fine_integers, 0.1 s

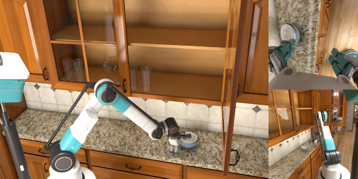R -23 -700 132, 19 -36 -91, -52 75 -41, 120. Camera -1279 188 1390, 79 -38 -48, -46 -88 -6
-2290,-69952,13227,-8779,28625,-6314,12000

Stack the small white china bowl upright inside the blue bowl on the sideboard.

done
